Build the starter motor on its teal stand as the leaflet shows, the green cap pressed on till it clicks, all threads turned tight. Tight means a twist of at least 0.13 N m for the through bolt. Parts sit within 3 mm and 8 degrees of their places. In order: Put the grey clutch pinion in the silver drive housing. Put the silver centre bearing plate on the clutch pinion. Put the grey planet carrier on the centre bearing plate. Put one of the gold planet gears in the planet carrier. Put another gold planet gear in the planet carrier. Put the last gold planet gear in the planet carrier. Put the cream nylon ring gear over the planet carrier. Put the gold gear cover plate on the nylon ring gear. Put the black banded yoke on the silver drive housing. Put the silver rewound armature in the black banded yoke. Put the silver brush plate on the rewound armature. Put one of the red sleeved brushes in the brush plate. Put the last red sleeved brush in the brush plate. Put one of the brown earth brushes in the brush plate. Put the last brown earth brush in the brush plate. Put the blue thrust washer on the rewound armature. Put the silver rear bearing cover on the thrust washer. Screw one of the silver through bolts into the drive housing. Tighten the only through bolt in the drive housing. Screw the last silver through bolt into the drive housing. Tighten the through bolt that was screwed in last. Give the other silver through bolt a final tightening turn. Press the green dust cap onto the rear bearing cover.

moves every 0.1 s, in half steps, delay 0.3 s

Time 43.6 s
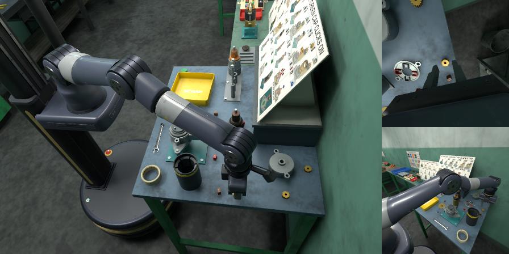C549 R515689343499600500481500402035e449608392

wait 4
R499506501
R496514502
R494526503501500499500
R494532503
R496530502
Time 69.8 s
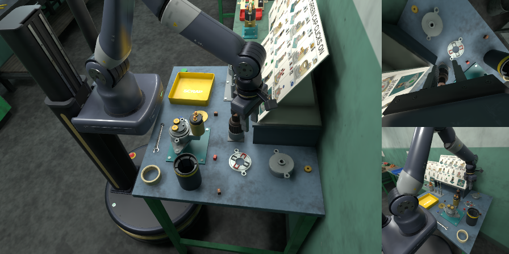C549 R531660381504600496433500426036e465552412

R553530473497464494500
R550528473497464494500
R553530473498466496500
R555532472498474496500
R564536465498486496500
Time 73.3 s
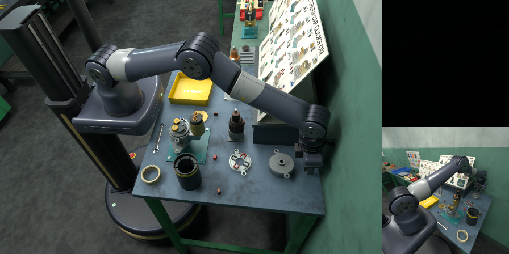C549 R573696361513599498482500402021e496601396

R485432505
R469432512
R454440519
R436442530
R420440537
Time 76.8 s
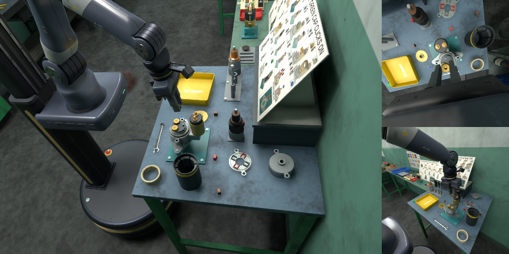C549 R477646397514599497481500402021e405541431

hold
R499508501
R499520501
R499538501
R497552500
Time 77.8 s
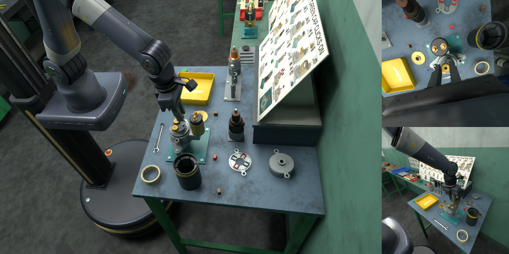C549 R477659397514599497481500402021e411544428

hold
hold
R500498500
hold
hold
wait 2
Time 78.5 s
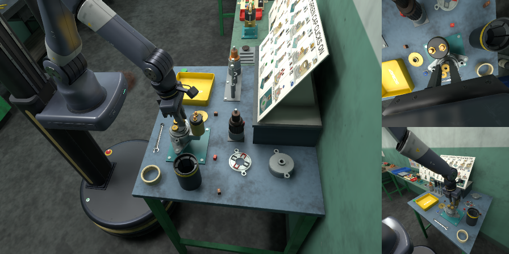C549 R477664397514599497481500402021e415546426

hold
R500502500
R501506501
R501508501
R500510500
R499510501
R499510501
R499508499
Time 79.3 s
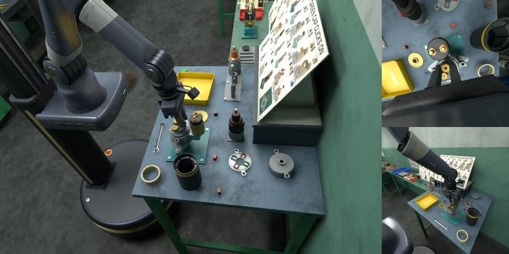C549 R477666397514599497481500402021e416546425

R499510499
R500510500
R500510500
R500498500
hold
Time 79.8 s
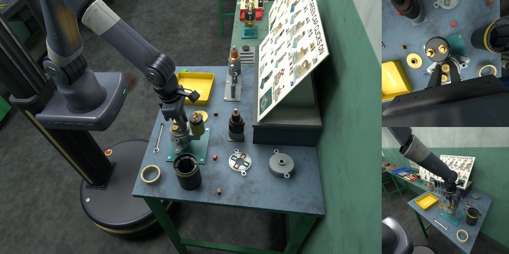C549 R477669397514599497481500402021e418547424

hold
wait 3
R499500499500500500510
R499500499500500500507
hold
hold
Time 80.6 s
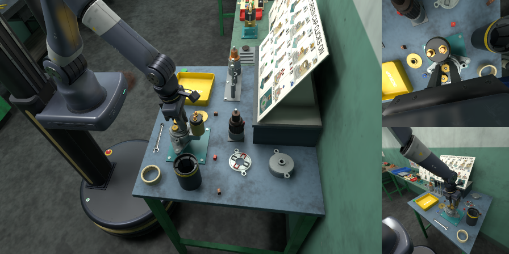C549 R477669397514599497481500402021e418548424

hold
hold
R499488501
R496472502
R493450502501500501500
R489432500502500504500
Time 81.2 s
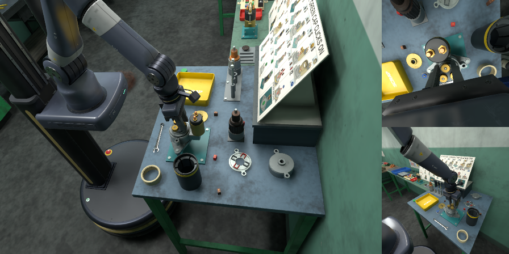C549 R477669397514599497481500402028e418548424

R486426500502500504500
R484432496502502504540
R480456489502502504540
R476486479500500503540
R465512467500500503540
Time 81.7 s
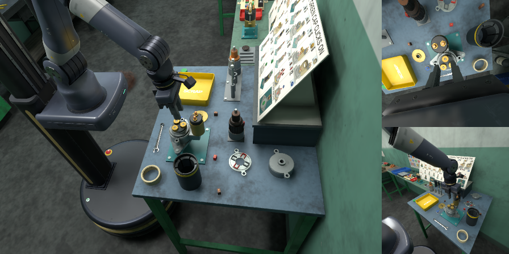C549 R475653397511599498481500402028e410543428

R454532453502500504533
R445546445502500507500
R442554442500500506500
R442558442500500506500
R444562443500500506500
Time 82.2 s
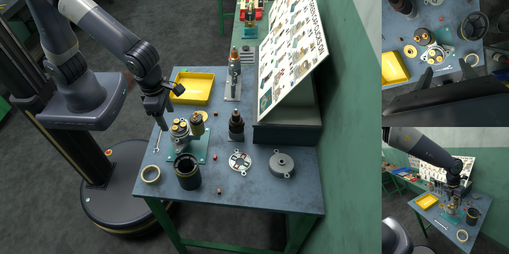C549 R465654388508600499481501402072e406542427

R446568446500500506500
R451570450500500506500
R457568456500500506500
R465560467
R480544481500500503500
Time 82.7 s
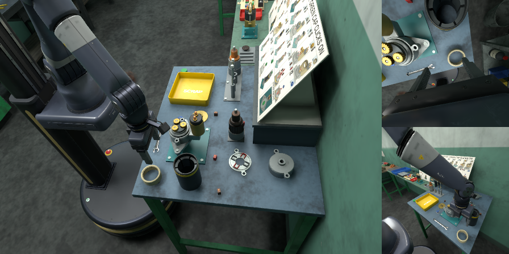C549 R450672373503600500481501402082e409547413

R491528492
R497514497
hold
hold
hold
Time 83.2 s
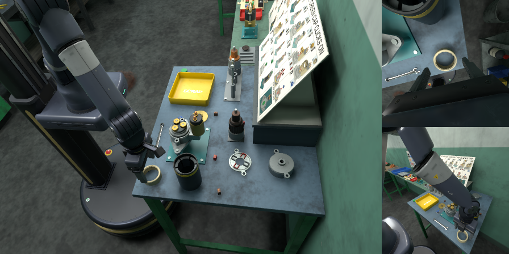C549 R444685366500600501481501402082e413555402

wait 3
R500508500
R501518501
R501532501
R501540501499498499500
R501534501
R499522501
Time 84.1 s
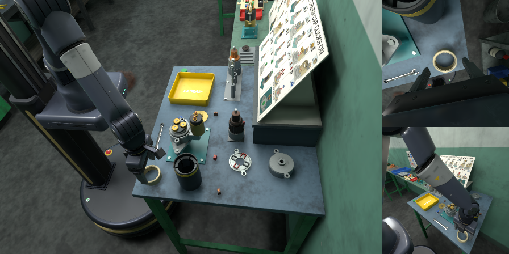C549 R444687366500600500481500402082e415556400

R499510501
hold
R500500500
R500500500500500500481
hold
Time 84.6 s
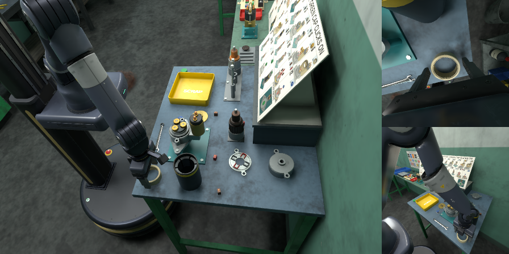C549 R444694366500600500481500402082e418561397

hold
hold
hold
hold
R497498500500500500496
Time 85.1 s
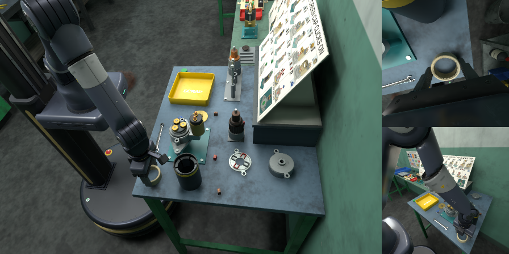C549 R445695366500600500481500402067e418561397

hold
R500500500
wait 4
R499486501
R500468503
R507444510
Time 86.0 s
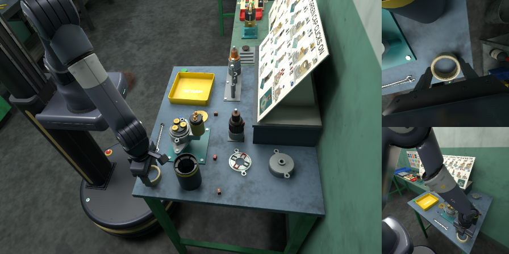C549 R445695366500600500481500402067e418561397

R516424521
R528414535
R536410543
R542414549
R545414551
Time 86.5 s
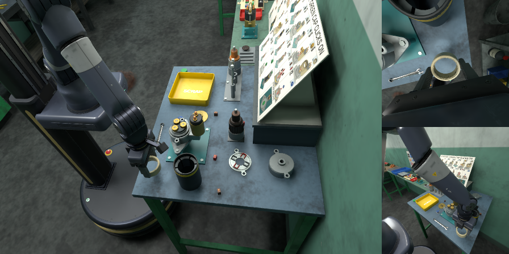C549 R447681369500600500481500402067e414554404

R548418554
R549426558500502500500
R554440562
R554456562
R545476551
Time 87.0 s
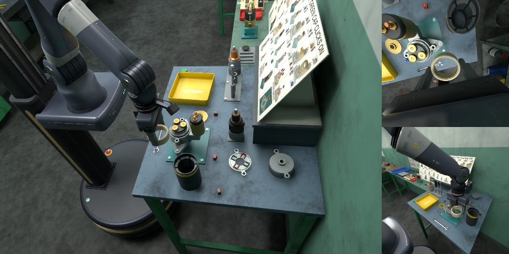C549 R460658383500600500481500402067e408544421

R532502536
R519534521
R509558511
R502554504
R500536500
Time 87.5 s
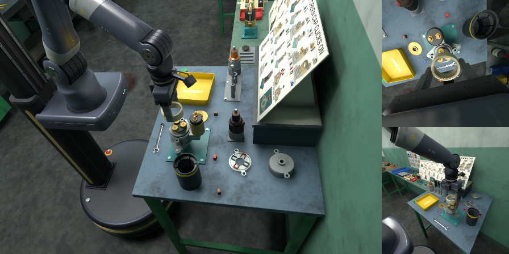C549 R472651397500600500481500402067e409543429

R499516499
hold
hold
hold
hold
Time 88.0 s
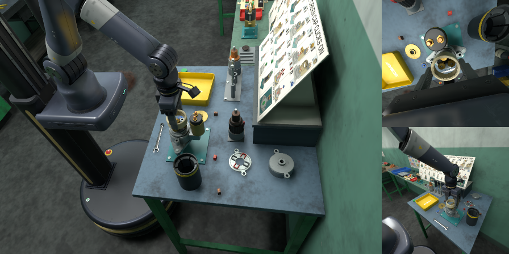C549 R472662398500600500481500402067e416546426

hold
R497506500
R497514500
R499518501
R499518501
R499522501
R499526499
R499522499
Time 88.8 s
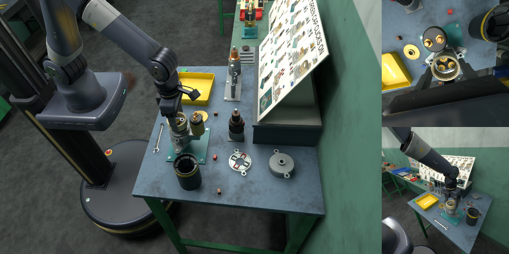C549 R472665398500600500481500402067e417547425

R499514499
R499506501
hold
hold
hold
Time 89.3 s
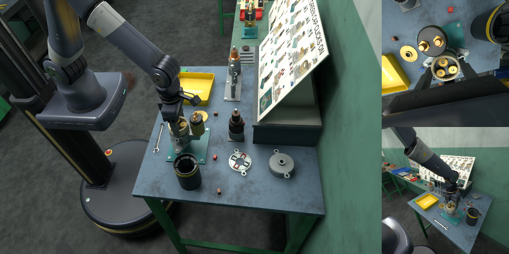C549 R472670398500600500481500402067e420549424

R497500500501500499510
R497500500501500499509
hold
hold
hold
hold
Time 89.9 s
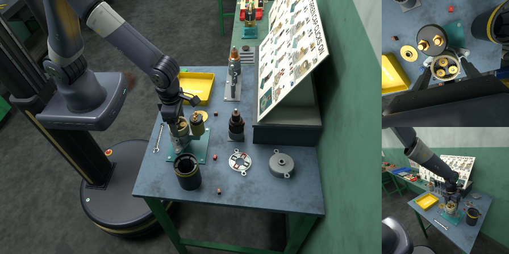C549 R472671398500600500481501402076e420549423

R500488500
R500472500500498500500
R499450499500488500500
R499432501500478500500
R500422506500472500500
R506428514500470500466
R516450532500468500500
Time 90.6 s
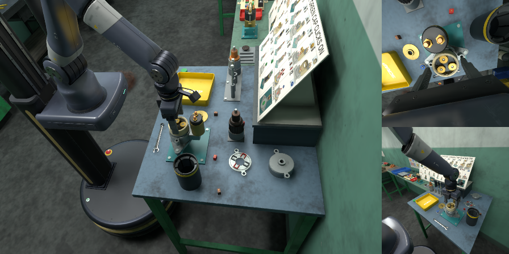C549 R472667398500600500482501402076e417547425

R528476552500468500500
R533506564500468500500
R533532564500466500500
R528552557500464500500
R525562549500464500500
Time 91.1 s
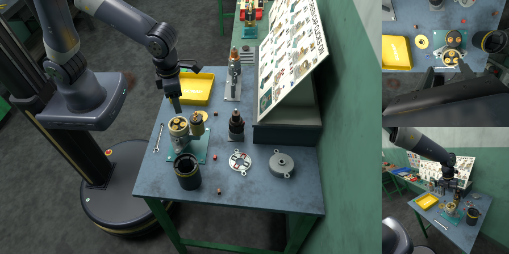C549 R476649405501600500513500401057e410543431

R521568545500466500500
R519570541503466500500
R519574541503464500500
R519574538501466499500
R512570528499472499500
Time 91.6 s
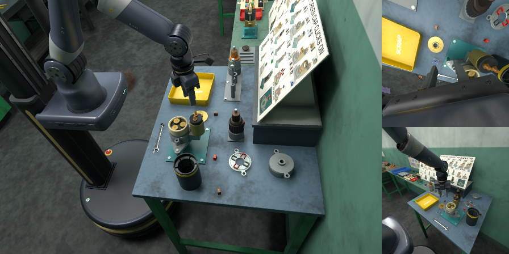C549 R484663421500600500545500410042e422548435

R507564518500478500500
R503548508501486499500
R501530501
R499514499
hold
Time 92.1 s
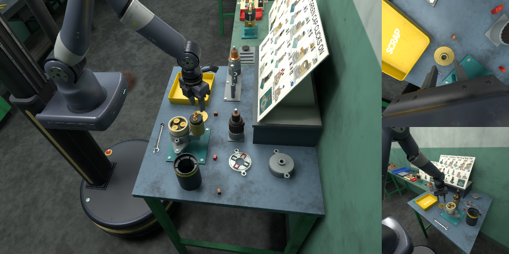C549 R488684429499600500568500427042e436558436

hold
hold
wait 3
R499504501
R499514501
R499526501
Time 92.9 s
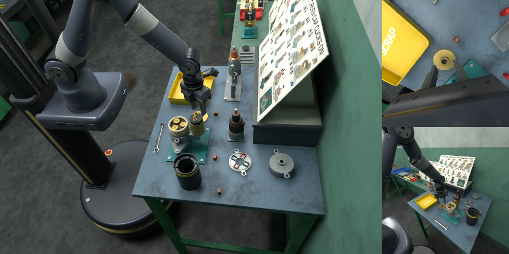C549 R488688430500600500570500428042e439560436

R497532503500502500500
R497528503
R500518500
R500508500
hold
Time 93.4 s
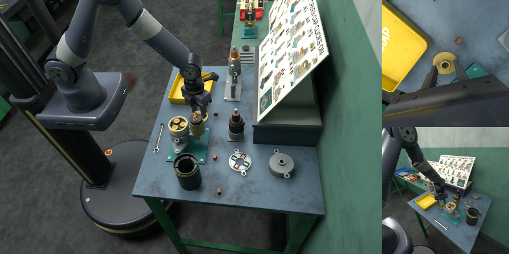C549 R488694430500600500569500428042e442563436

hold
R499498499500500500481
hold
hold
R497500500
hold
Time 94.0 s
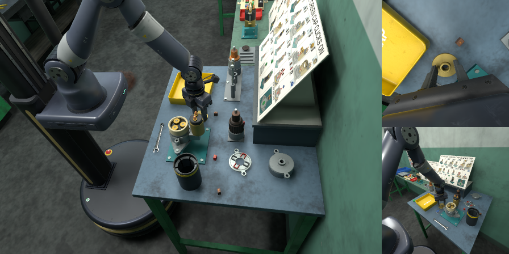C549 R488696430500600500569500428040e444565436

hold
R499500499500500500495
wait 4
R499488501500502500500
R497474500500506500500
R499448499500512500500
R496428496500522500500
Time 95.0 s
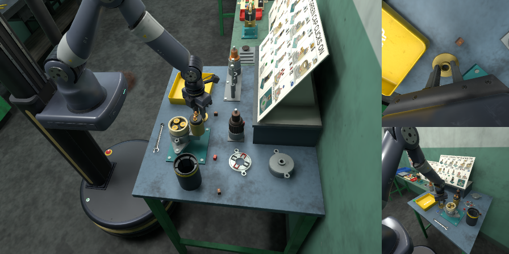C549 R488696430500600500569500428027e444565436

R490412485500528500500
R484410471500530500500
R478414457500532500500
R471418447499534501500
R469420443499532501500
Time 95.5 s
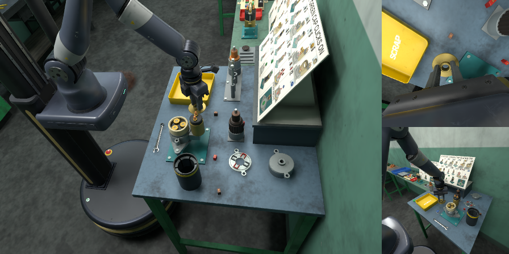C549 R487678428500600500555500416027e434556436

R468422441500532500500
R465432436500532500500
R465446430499532501500
R466474434499528501500
R470504444500522500500
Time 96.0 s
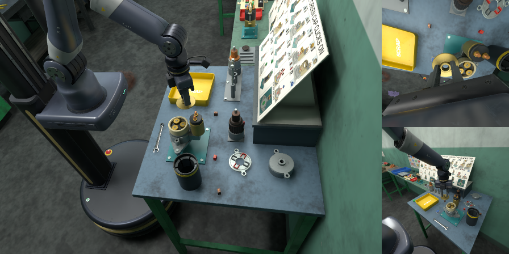C549 R479656413500600500527500404027e417545433

R479534461500512500500
R488552478500504500500
R496548493
R499530499
R499514501
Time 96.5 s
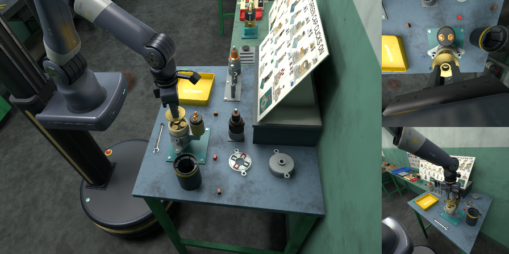C549 R472656399500600501507501400027e412544428

hold
hold
R499500499
hold
hold
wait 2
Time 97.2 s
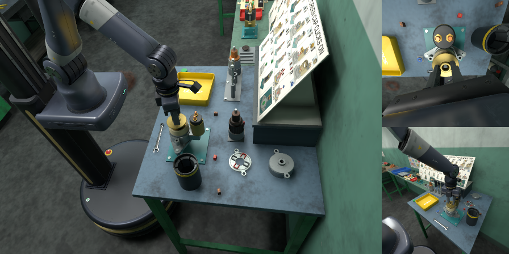C549 R472662398500600500507500400027e415546426

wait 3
R500506503
R501512501
R501514501499500501500
R500512500
R499508501
R497502500
hold
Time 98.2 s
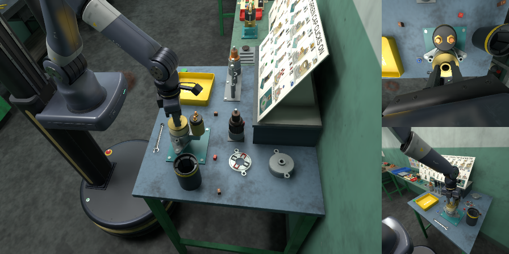C549 R472665398499600500507500400027e417547425

hold
R499500499500500500510
R499500499500500500509
hold
hold
R499498501
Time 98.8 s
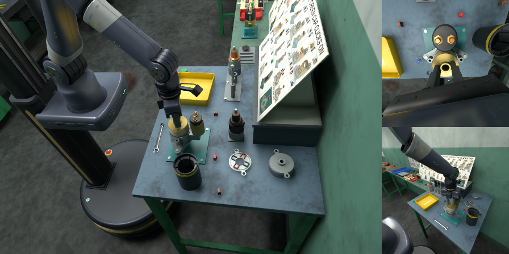C549 R472665398499600500507500400028e418547425

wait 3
R499488499
R499474499500502500500
R499454499500506500500
R500438497500508500500
R500436483500510500500
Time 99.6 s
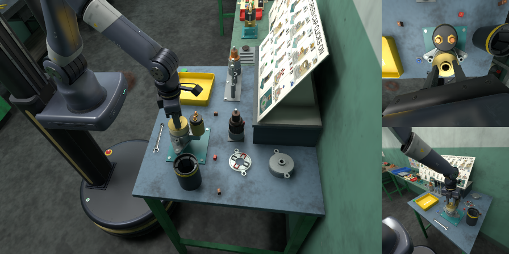C549 R472665398499600500507500400036e417547425

R502446466500510500540
R506470448500510500540
R508490433500512500540
R510506421500512500540
R509516412500514500534
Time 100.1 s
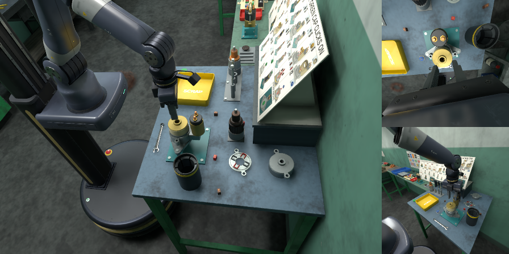C549 R473650394500600500500500400039e411543427

R509530409500514500500
R509538415499514499500
R508544428499512499500
R506544445499508499500
R502536466499504501500
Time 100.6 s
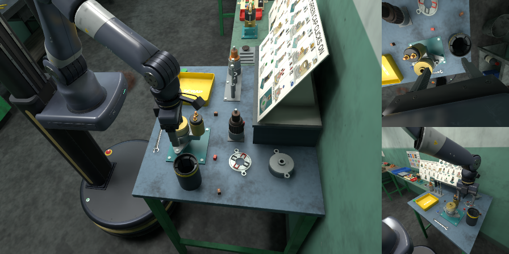C549 R475652373500600501488500401084e417550415

R500526486
R500512497499500499500
hold
hold
hold
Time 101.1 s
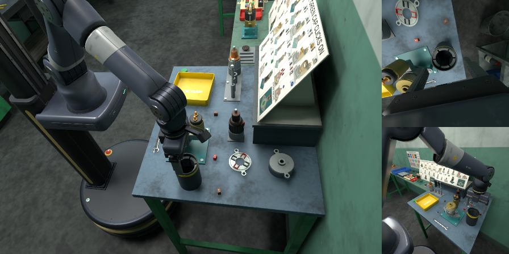C549 R477663359499600500481500402091e423558406

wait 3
R499506501
R500516503
R502526504
R503534506
R502540504
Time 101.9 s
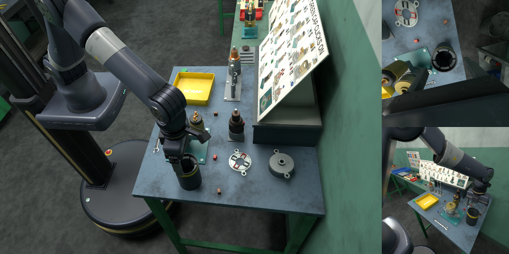C549 R477664359500600500481500402091e423558406

R500538500
R500528500
R499518501
R499508501
hold
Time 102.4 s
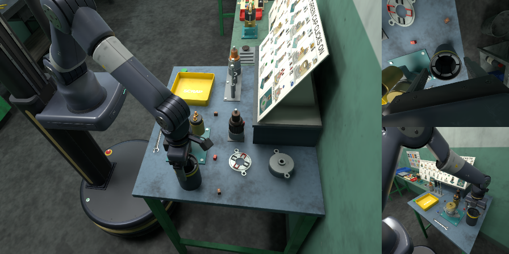C549 R478674360500600500481500402091e427562403

hold
R499500501500500500478
hold
hold
hold
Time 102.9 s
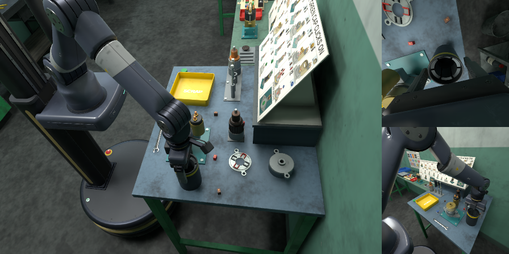C549 R478676360500600500481500402090e427563402

hold
hold
R497498500500500500492
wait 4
R499488501
R499474501
R500446503499496499500
R499422507499494499500
R496400518500492500500
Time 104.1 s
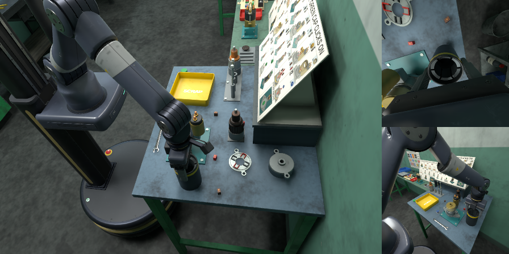C549 R478676360499600500481500402076e427563402

R494396530500492500500
R492400540499492499500
R493406545500492500500
R493408548500492500500
R491410553500492500500
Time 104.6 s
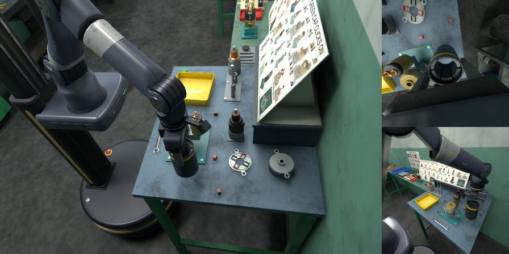C549 R477659363499600500486500401076e420554410

R489416558500490500500
R489426567500490500500
R486450578500492500500
R485474585500492500500
R489502572501494499500
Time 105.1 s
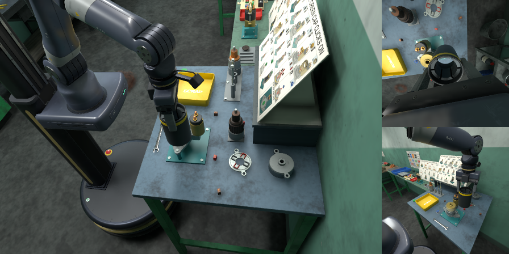C549 R475633378500600500495500400076e410544423

R491524550501496499500
R493528524
R497518509
R499508501
hold
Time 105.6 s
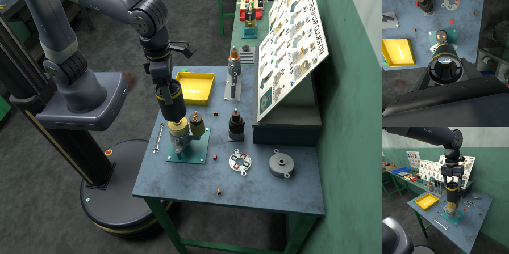C549 R472631397500600500501500400076e402540432

hold
hold
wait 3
R497500500
R497512503
R497524503
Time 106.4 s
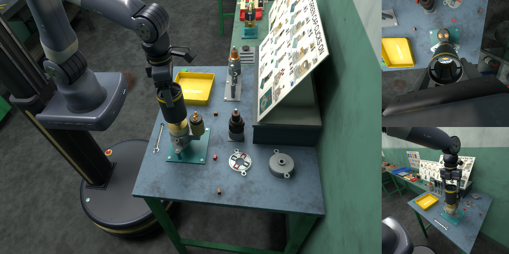C549 R472634398500600500501500400076e403540432

R499530501
R497526500
R497518500
R499520499
R497528500
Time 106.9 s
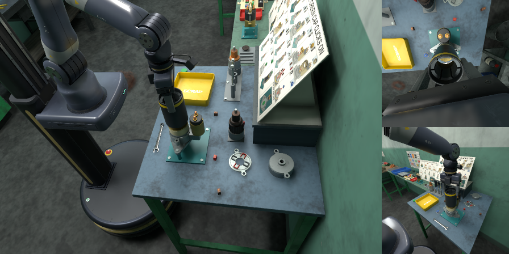C549 R472642398500600500501500400076e405541431

R497532500
R499528501
R499522501
R497512500
R497500500
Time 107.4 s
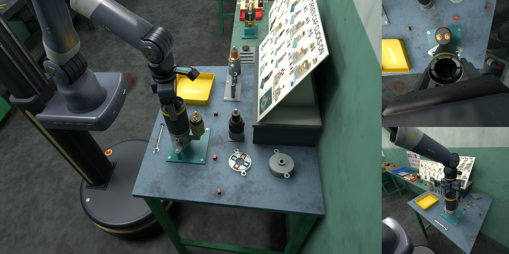C549 R472650398500600500501500400076e409542429

hold
hold
R497502500500500500510
R497502500500500500509
hold
hold
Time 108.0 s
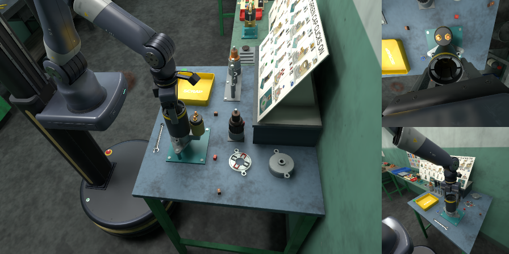C549 R472654398500600500501500400076e411543428

hold
hold
R500486500
R500472500
R500456503
R504446510
